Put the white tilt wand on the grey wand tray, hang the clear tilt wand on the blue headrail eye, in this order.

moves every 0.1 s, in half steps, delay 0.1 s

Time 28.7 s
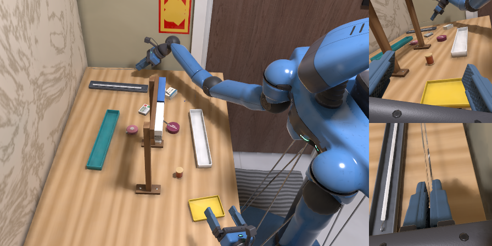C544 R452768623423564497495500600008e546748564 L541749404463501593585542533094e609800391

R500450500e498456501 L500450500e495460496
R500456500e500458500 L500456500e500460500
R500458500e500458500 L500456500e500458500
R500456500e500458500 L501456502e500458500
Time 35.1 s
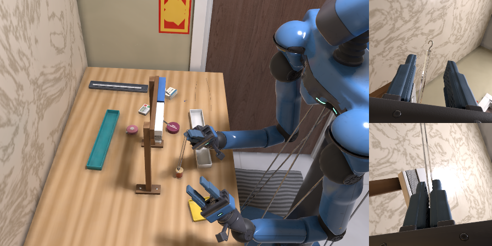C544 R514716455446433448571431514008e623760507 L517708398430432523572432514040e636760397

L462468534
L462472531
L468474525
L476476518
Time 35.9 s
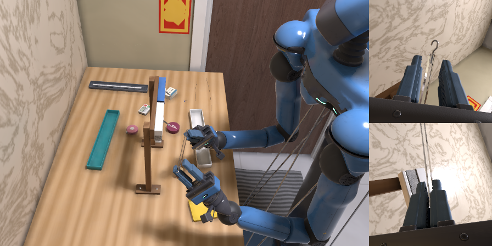C544 R514716455446433448571431514008e623760507 L506698407431432523572432514026e622763393

hold
hold
L500500500500500500493
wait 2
L500500500500500500493
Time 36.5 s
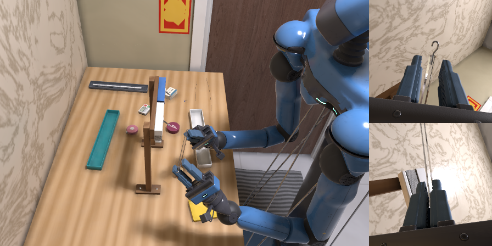C544 R514716455446433448571431514008e623760507 L505698407430432523572432514019e622763393

hold
L500500500500500500495
hold
L500498500500500500497
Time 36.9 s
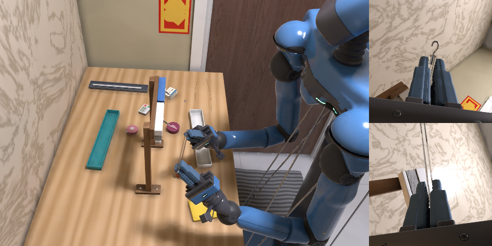C544 R514716455446433448571431514008e623760507 L505698407430432523572432514008e622763393

hold
L502500499500500500497
hold
L501500502
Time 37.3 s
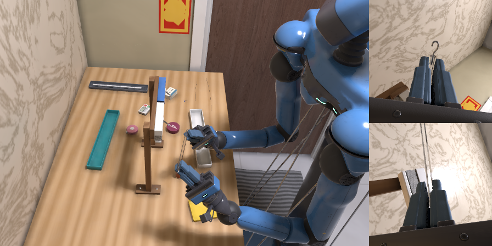C544 R514716455446433448571431514008e622760507 L506698407430432523572432514008e622763393

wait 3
R500498500500500500518
hold
hold
R500500500 L500500500
hold
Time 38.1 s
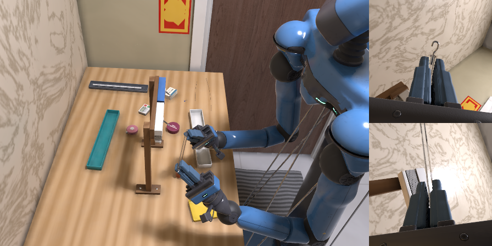C544 R514716455446433448571431514013e623760507 L506698407430432523572432514008e622763393

hold
hold
hold
R508508507
R523526519
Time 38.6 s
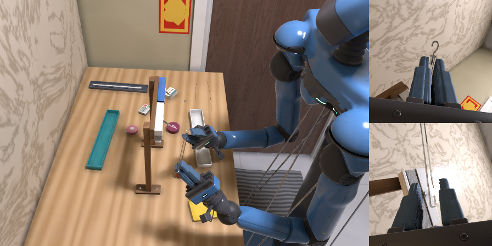C544 R515717456446433448571432514026e623759507 L505698407430432523572431514008e622763393

R538544526504504495500
R553556525514508488500
R563562521520510482500
R569568520522510478500
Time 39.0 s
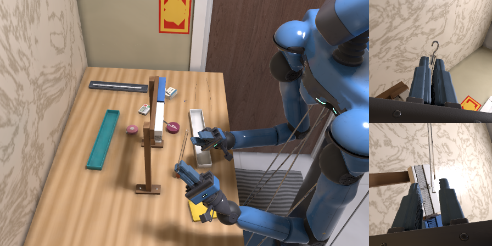C544 R524727460440441446567426507026e634755508 L505698407430432523572432514008e622763393

R571570519521510476500
R569570520521512476500
R553554516518510483500
R525524507
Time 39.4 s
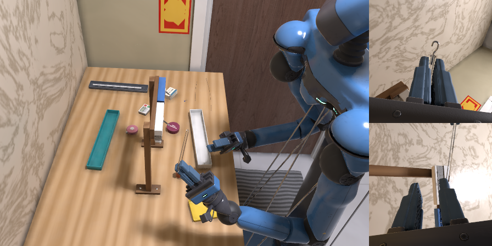C544 R539742465427462444553416489026e656742509 L506698407430432523572432514008e622763393

R504504500502500499500
hold
hold
L503500529487500501500
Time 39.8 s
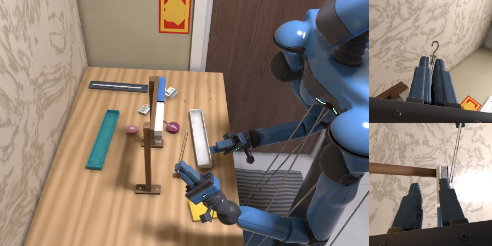C544 R540744465426464444551415486026e659739508 L505698407430432523571431514008e622763393

L503502561476502502500
L502504580470504504500
L502506587467504503500
L503508589465504504500
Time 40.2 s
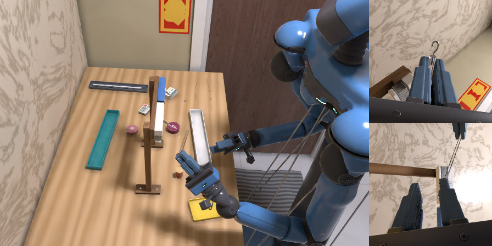C544 R541744465426464444552415487026e659739508 L506698420432436536573436525008e621763392

R500500500 L503510589464504505500
L503512589465504507500
L504512588465504507500
L504514588465504507500
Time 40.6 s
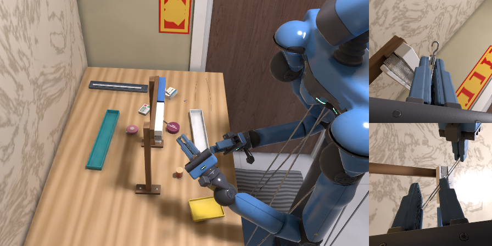C544 R541744465426464444552415487026e659739508 L506701440436445554576448539008e617763392

L503516589465502507500
L500518588465502507500
L500518588465504507500
L499520586465504507500
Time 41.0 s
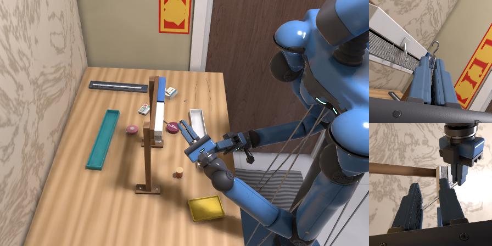C544 R541744465426464444552415487026e659739508 L507705461440460569580466550008e609763394

L498520584465502507500
L495520584465502507500
L493522585466502506500
L491520584466502506500
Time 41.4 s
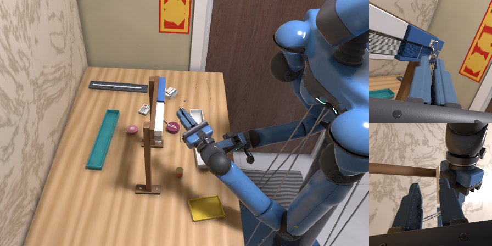C544 R541744465426464444552415487026e659739508 L506709478442474577582482555008e603763398

L489518580466502506500
L491514565472502504500
L495508544480502502500
L498502520
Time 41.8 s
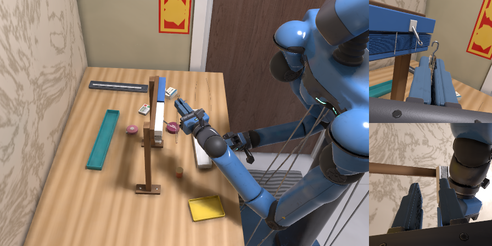C544 R540744465426464444552415487026e659739508 L504713495444491582583499556008e592760407

hold
L500500500498500501500
hold
hold
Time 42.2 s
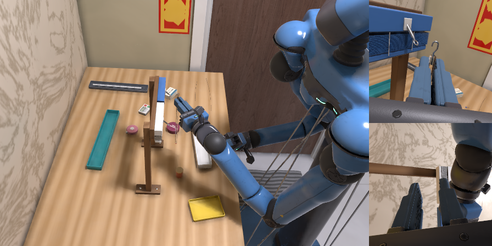C544 R541744465426464444552415487026e659739508 L504713495444492583583500556008e592760408

L486498499
L472496500
L477498500
L488500500
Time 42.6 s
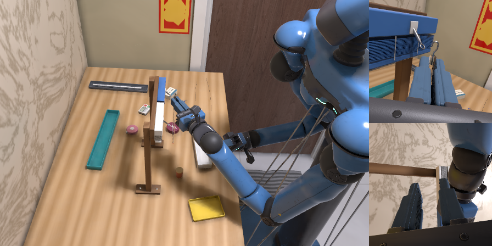C544 R540744465426464444552415487026e659739508 L500712495444492583583500556008e589759409

hold
L500498500
hold
hold
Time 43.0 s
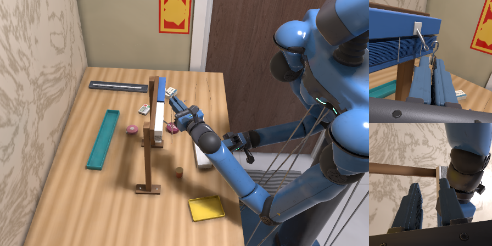C544 R541744465426464444552415487026e659739508 L499712495444492583583500556008e589759409

L495502499
L492504498
L493504500
L494506501
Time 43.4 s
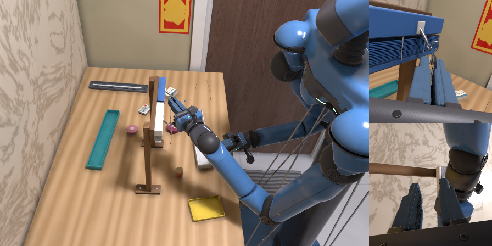C544 R541744465426464444552415487026e659739508 L498713495444492583583500556008e588759409

L496506500
L497506499
L499504498
L499504498
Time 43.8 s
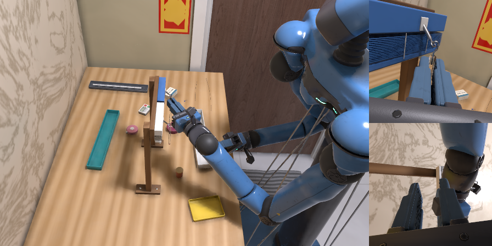C544 R541744465426464444552415487026e659739508 L497714495444492583583500556008e588759409

L501504497
hold
L500500500
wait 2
L500500500500500500522
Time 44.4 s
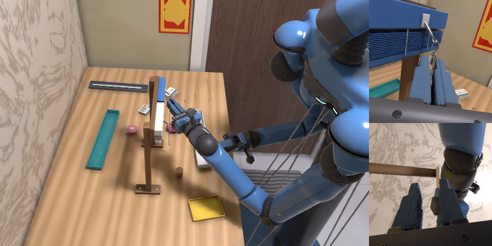C544 R541744465426464444552415487026e659739508 L497715495444492583583500556008e588759408

hold
hold
hold
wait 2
L502500496
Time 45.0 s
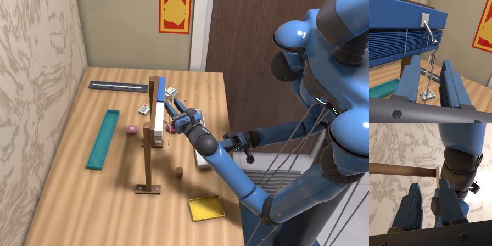C544 R541744465426464444552415487026e659739508 L497715495444492583583500556030e588759408

L515500478
L530500455
L544500436
L548498431
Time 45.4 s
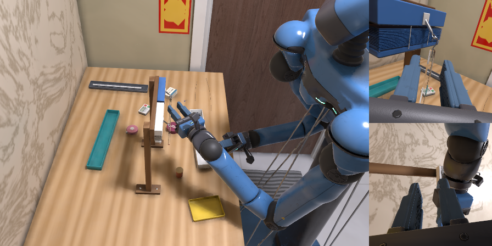C544 R540744465426464444552415487026e659739508 L503715486444492583583500556030e595761403

L531498457
L509500488
L498502501
hold
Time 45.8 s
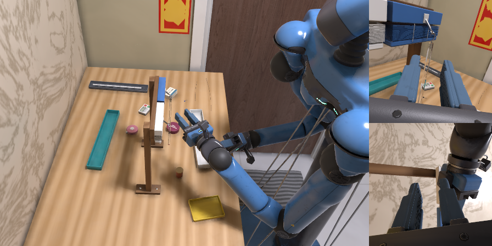C544 R541744465426464444552415487026e659739508 L507715480444492583583500556030e600762400

hold
L502498499
hold
L502498499
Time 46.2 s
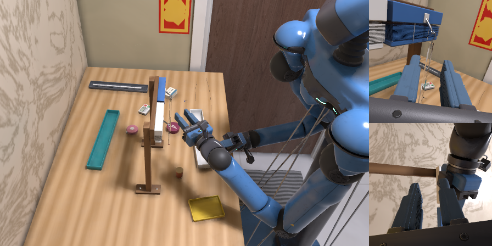C544 R541744465426464444552415487026e659739508 L507715480444492583583500556030e600762400

hold
hold
hold
hold
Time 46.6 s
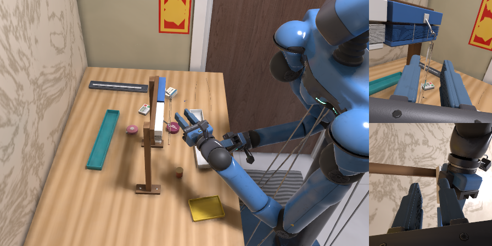C544 R541744465426464444552415487026e659739508 L507715480444492583583500556030e600762400

hold
hold
hold
hold
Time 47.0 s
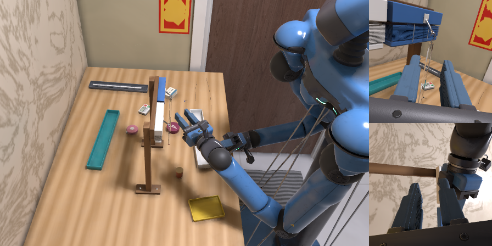C544 R541744465426464444552415487026e659739508 L507715480444492583583500556030e600762400

done
